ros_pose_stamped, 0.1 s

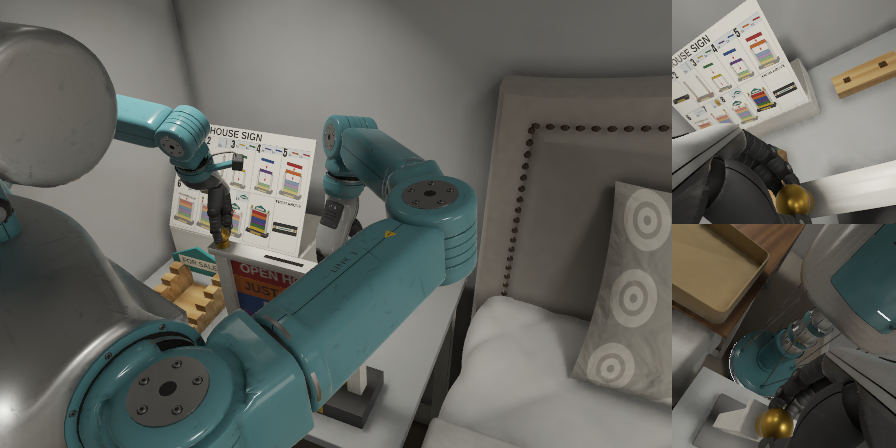R 473 -48 1075, 34 0 -94, -94 1 -34, 23, tips 14 26 124, 23 63 125, 6 64 125. L 412 215 1075, -26 -21 -94, -73 -60 34, 23, tips 16 -25 124, 24 -63 125, 6 -63 125. Base. Camera -51 -478 1613, 63 55 -55, 63 -78 -6
right_pose: {position: {x: 0.4730, y: -0.0483, z: 1.0748}, orientation: {x: -0.693, y: 0.700, z: -0.122, w: 0.124}}
right_gripper: {position: 0.0227}
right_thumb: {thumb_x: 0.0144, thumb_y: 0.0261, thumb_z: 0.1240}
right_index: {index_x: 0.0235, index_y: 0.0634, index_z: 0.1250}
right_middle: {middle_x: 0.0060, middle_y: 0.0641, middle_z: 0.1251}
left_pose: {position: {x: 0.4118, y: 0.2151, z: 1.0753}, orientation: {x: 0.891, y: -0.421, z: -0.074, w: 0.154}}
left_gripper: {position: 0.0232}
left_thumb: {thumb_x: 0.0158, thumb_y: -0.0247, thumb_z: 0.1241}
left_index: {index_x: 0.0235, index_y: -0.0630, index_z: 0.1250}
left_middle: {middle_x: 0.0062, middle_y: -0.0628, middle_z: 0.1254}
base: {forward: 0.0000, left: 0.0000, turn_left: 0.000}

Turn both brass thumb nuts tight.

right_pose: {position: {x: 0.4735, y: -0.0478, z: 1.0750}, orientation: {x: -0.489, y: 0.854, z: -0.150, w: 0.089}}
right_gripper: {position: 0.0077}
right_thumb: {thumb_x: 0.0172, thumb_y: 0.0497, thumb_z: 0.1161}
right_index: {index_x: 0.0217, index_y: 0.0522, index_z: 0.1216}
right_middle: {middle_x: 0.0058, middle_y: 0.0518, middle_z: 0.1198}
left_pose: {position: {x: 0.4116, y: 0.2145, z: 1.0747}, orientation: {x: 0.754, y: -0.634, z: -0.113, w: 0.131}}
left_gripper: {position: 0.0083}
left_thumb: {thumb_x: 0.0168, thumb_y: -0.0477, thumb_z: 0.1171}
left_index: {index_x: 0.0218, index_y: -0.0521, index_z: 0.1215}
left_middle: {middle_x: 0.0060, middle_y: -0.0510, middle_z: 0.1201}
base: {forward: 0.0000, left: 0.0001, turn_left: 0.000}
